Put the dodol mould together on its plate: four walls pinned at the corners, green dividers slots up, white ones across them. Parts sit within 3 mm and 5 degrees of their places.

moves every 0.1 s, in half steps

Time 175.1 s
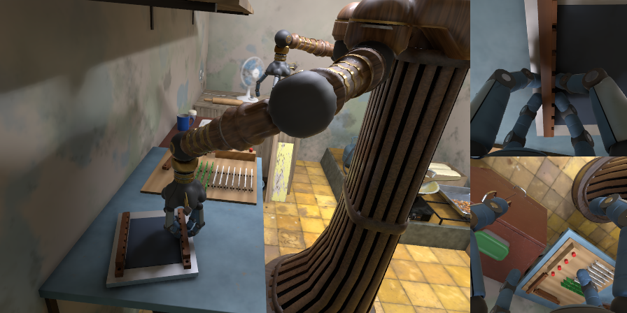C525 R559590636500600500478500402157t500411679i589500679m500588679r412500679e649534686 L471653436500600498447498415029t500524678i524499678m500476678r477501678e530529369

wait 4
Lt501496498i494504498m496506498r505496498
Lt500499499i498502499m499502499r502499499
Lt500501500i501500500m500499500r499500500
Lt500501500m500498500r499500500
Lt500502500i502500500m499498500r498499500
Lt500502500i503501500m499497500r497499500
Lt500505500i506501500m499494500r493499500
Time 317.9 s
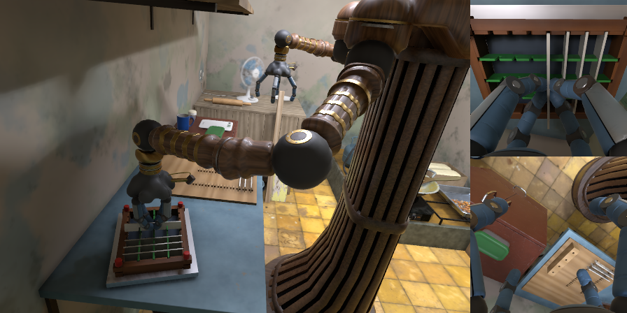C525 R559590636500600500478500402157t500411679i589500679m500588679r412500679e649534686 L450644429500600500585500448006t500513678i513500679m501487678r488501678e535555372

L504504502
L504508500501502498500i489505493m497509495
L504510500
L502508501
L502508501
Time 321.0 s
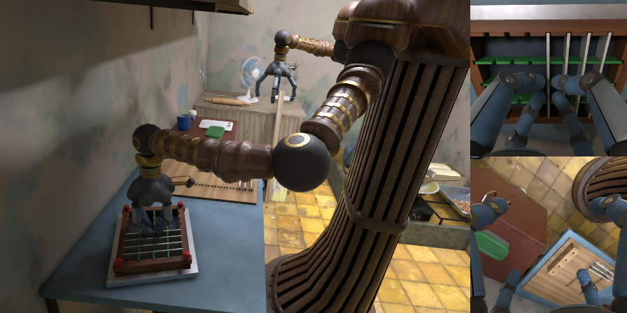C525 R559590636500600500478500402157t500411679i589500679m500588679r412500679e649534686 L450645429501600500585499447021t500520679i520500679m500480679r480500678e535556372

L540464554500528500500t500496498i494500497m500506497r506500497
L556474583500544500500t500499500i499500500m500502500r501500500e486482503
L567488598500552500500t500497499i496500498m500504498r504499498e478488510
L571496604500556500500t500495498i493500497m500507497r506500497e472498519
L572500607501556498500t500494497i491500496m500509495r509500496e466500524
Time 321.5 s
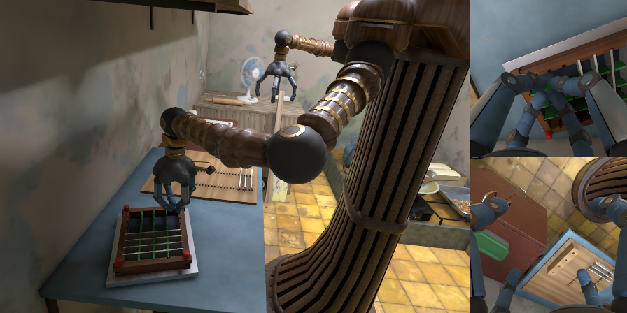C525 R559590636500600500478500402157t500411679i589500679m500588679r412500679e649534686 L465640451500600499557499418011t500516677i515500676m500485676r485500676e532553373

L571498604501556498500t500502501i503500502m500497502r496500502e459498530
L571500604500556500500t500501501i501500501m500499501r498500501e454500537
L573500605500556500500t500505502i506500503m500494503r493500503e449502543
L573498605501556498500t500500501i499500500m500501500r501500500e443502552
L571498604503556499500t500502501i503500502m500496502r498500502e442504560
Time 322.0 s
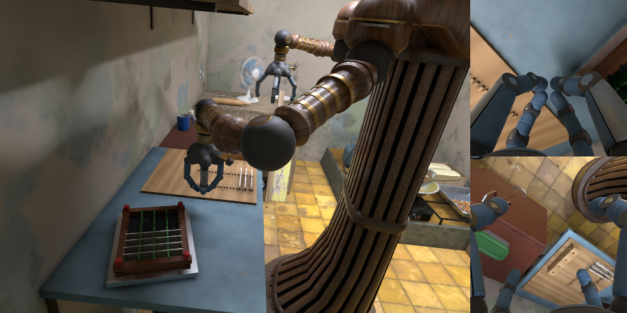C525 R559590636500600500478500402157t500411679i589500679m500588679r412500679e649534686 L484640481500600499507499400014t500517678i516500677m500484677r483500677e518553384

L571498604503556499500t500501501e439504567
L571498604501556498500e436506579
L572500602501556498500e436506588
L572500602503556499500e439506596
L571500604502554501500e443508604
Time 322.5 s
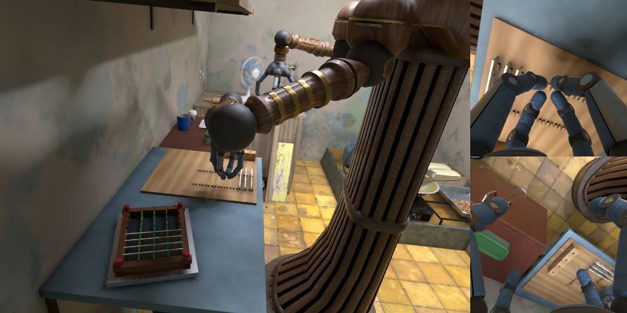C525 R559590637500600500478500402157t500411679i589500679m500588679r412500679e649534686 L503640509500600499454499411017t500518679i517500679m500482679r482500678e501554407

L567506598502550501500e451510605
L560518584503546499500
L544526560503534499500
L525532533503520499500
L511526511
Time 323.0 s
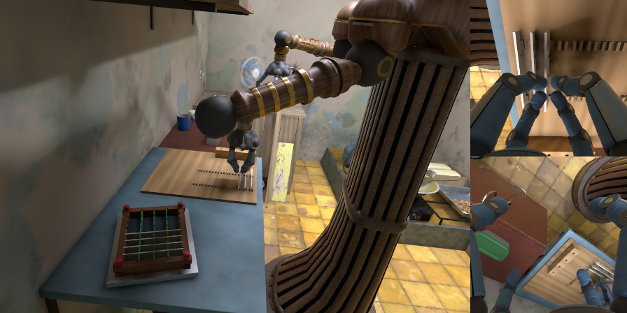C525 R559590637500600500478500402157t500411679i589500679m500588679r412500679e649534686 L517645530500600500425500434017t500518679i517500679m500482679r482500678e493558430

hold
L502500496500500500500
hold
hold
hold
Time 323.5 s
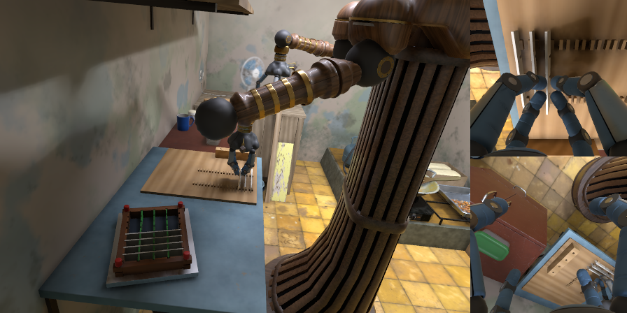C525 R559590637500600500478500402157t500411679i589500679m500588679r412500679e649534686 L517647530500600500425500434017t500518679i517500679m500482679r482500678e493559431

hold
hold
L502498496
hold
hold
L501502498
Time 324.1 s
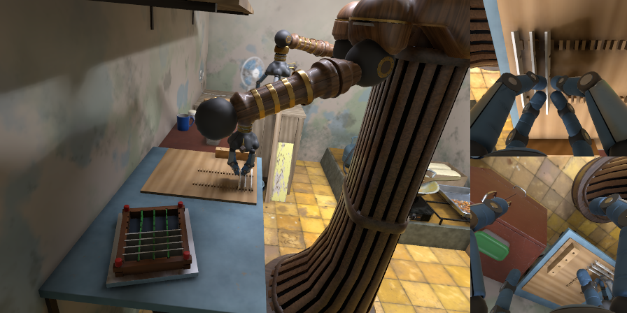C525 R559590637500600500478500402157t500411679i589500679m500588679r412500679e649534686 L517647530500600500425500434017t500518679i517500679m500482679r482500678e493559430

L503514497
L505528498
L501534498502500501500
L496530498t500497500i498500500m500502500r502500500
L497516497t500495500i496500500m500505500r504500500
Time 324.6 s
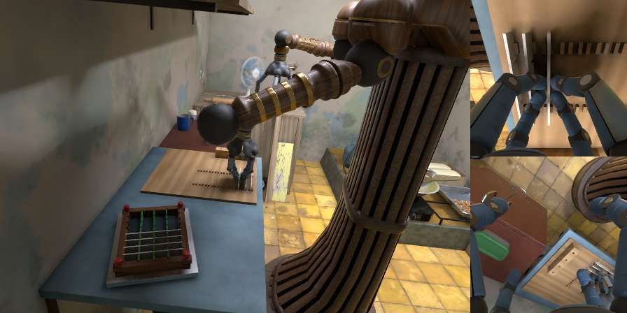C525 R559590637500600500478500402157t500411679i589500679m500588679r412500679e649534686 L517654530500600500425500434017t500518679i517500679m500482679r482500678e494562430

Lt500495500i495500500
Lt500495500i498500500m500505500r505500500
L501500498t500501500i501500500m500501500r505500500
Lt500498499i497500498m500503498r502500499
Lt500495497i491500496m499508496r505499497
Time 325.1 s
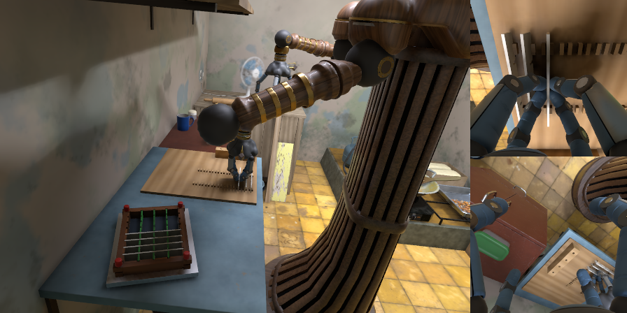C525 R559590637500600500478500402157t500411679i589500679m500588679r412500679e649534686 L516654530500600500425500434010t500515679i516500679m501485680r487501679e494563430

Lt500491495i487500493m499512493r508499494
L502496496t500491495i487501493m499513493r510499493
L501478498
L500458496500498500500
L492440483500492500500i489502494r509499495
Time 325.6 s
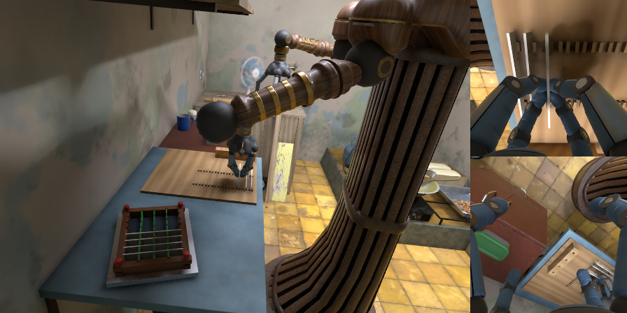C525 R559590637500600500478500402157t500411679i589500679m500588679r412500679e649534686 L516648529500600500426500433006t500513678i513499678m501487678r487501677e494561430

L478432465500482500500m499511494
L456446435500464500500e515468428
L437470408500450500500e535478402
L427488395500442500500e550488393
L426496392500440500500
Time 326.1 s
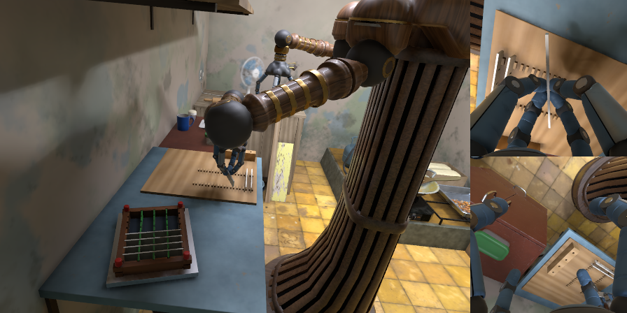C525 R559590636500600500478500402157t500411679i589500679m500588679r412500679e649534686 L501638508500600501459500409006t500513678i513499678m501487678r487501678e501554408

L427500395498442499500
L427500397498442499500
L427500397500440500500
L427500395499440502500i489503494e555496439
L427500395497442501500e547496451
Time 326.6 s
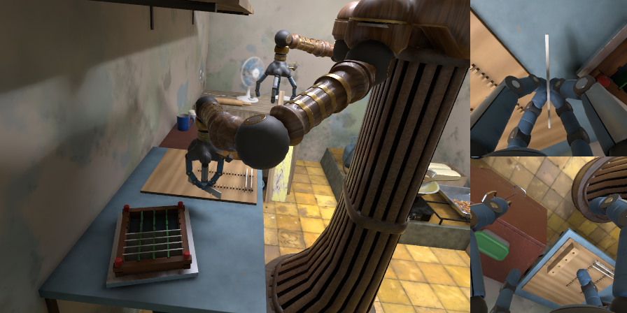C525 R559590637500600500478500402157t500411679i589500679m500588679r412500679e649534686 L480639480500600500515500401006t500513678i513499678m501487678r487501678e518554385

L427498397497442501500e544500458
L427498397500442500500e539498465
L427498397500442500500
L427498395499442502500
L430500398499442502500
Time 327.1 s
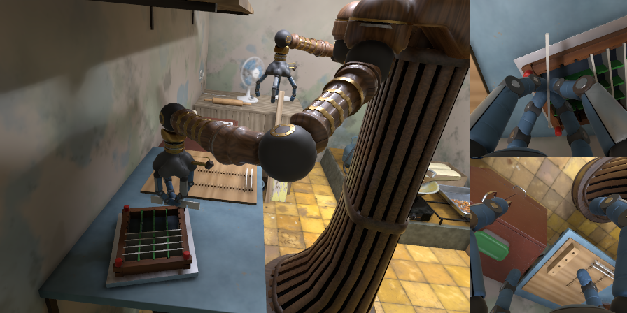C525 R559590636500600500478500402157t500411679i589500679m500588679r412500679e649534686 L461638454501600501561500421006t500513678i513499678m501487678r487501678e529554376

L433506406497446501500i489504494r509498495e512502492
L441512418497454501500e503502499
L462520447499470502500e501508503
L483524473499484502500
L495516491
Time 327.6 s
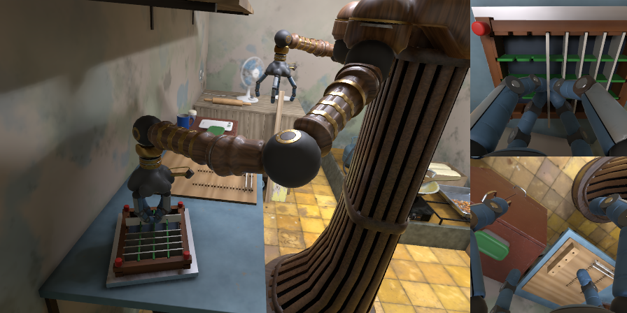C525 R559590636500600500478500402157t500411679i589500679m500588679r412500679e649534686 L448643436501600501585499448006t500513678i513500678m501487678r487501678e531556375

hold
hold
L502498501499500502500
hold
hold
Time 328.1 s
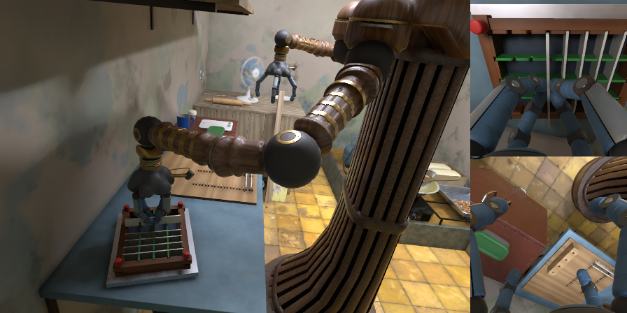C525 R559590636500600500478500402157t500411679i589500679m500588679r412500679e649534686 L448644436500600500585500448006t500513678i513500678m501487678r487501678e531557375

L503502499500502500500i489505494m498511494r509497495
L504506500500504500500
L504508502
L502508501
L503508499
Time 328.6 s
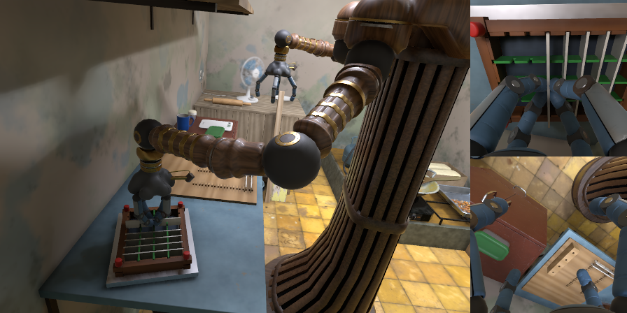C525 R559590636500600500478500402157t500411679i589500679m500588679r412500679e649534686 L448646436500600500584500446006t500513678i513500678m501487678r487501678e531558375

L503510499
L503510499
L501510498
L501508498
L502506501
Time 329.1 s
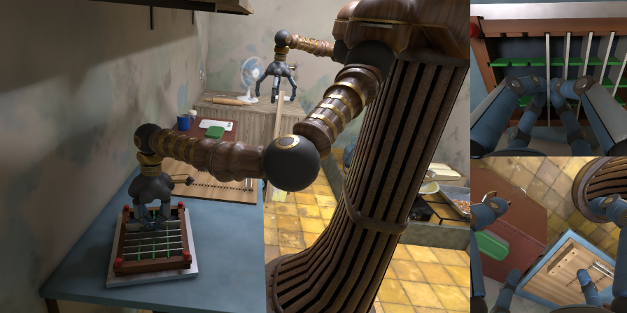C525 R559590636500600500478500402157t500411679i589500679m500588679r412500679e649534686 L448649436500600500584500446006t500513678i513500678m501487678r487501678e531559376

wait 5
Lt501492495i489506494
hold
hold
Lt500496498i494503497m499505497r505498498
Lt500500501i500499500m500499500r500499500
Lt500501500i501500500r499500500
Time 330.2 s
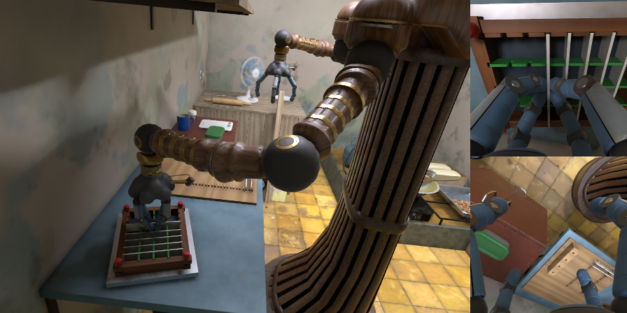C525 R559590636500600500478500402157t500411679i589500679m500588679r412500679e649534686 L448649436500600500584500446008t500514679i514499679m501486679r486501678e531560376

Lt500501500i502500500m500499500r498500500
Lt500502499i502501499m499498499r498500499
Lt500503500i503501500m499497500r497499500
Lt500506500i505501500m499494500r495499500
Lr495499501
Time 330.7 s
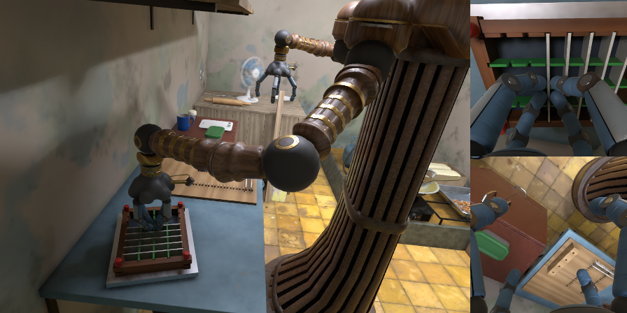C525 R559590636500600500478500402157t500411679i589500679m500588679r412500679e649534686 L448649436500600500584500446017t500519679i518500678m500482678r482500678e531560376

Lt500503500r497500501
hold
L502488501
L504466502
L517456516500510500500t500499500i499500500m500501500r501500500
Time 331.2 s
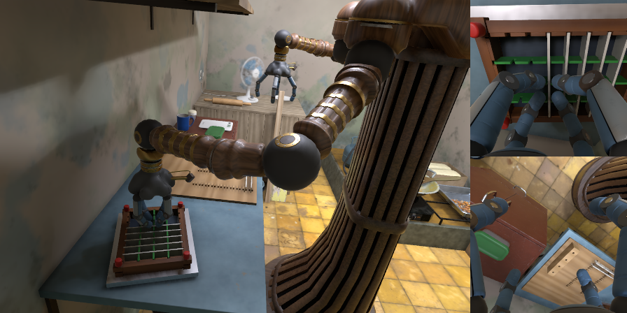C525 R559590636500600500478500402157t500411679i589500679m500588679r412500679e649534686 L448646436500600500585500447022t500521679i520500679m500479678r480500679e531558376

L539460545500528500500t500496498i495500497m500505497r505500497e493478495
L562472574500542500500t500498500i498500500m500501500r502500500e489482500
L574486591501550498500t500499499i498500499m500502499r502500499e487490505
L578496597501554498500t500497499i496500498m500504498r505500498e478496515
L579498599501556498500t500500501i500500501m500500501r499500501e472498521
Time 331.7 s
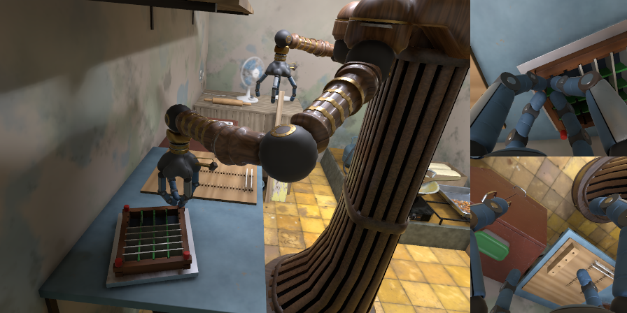C525 R559590636500600500478500402157t500411679i589500679m500588679r412500679e649534686 L466640459500600500553500415014t500517677i516500677m500484676r485500677e529554376

L580500597500556500500t500499500i499500500m499500500r501500500e467500527
L580500597501556498500t500497498i496500498m500503498r504500498e460500533
L580498597501556498500t500501500i501500501m500499501r498500501e455502539
L580498597501556498500e449502548
L580500597501556498500t500503502e446504555
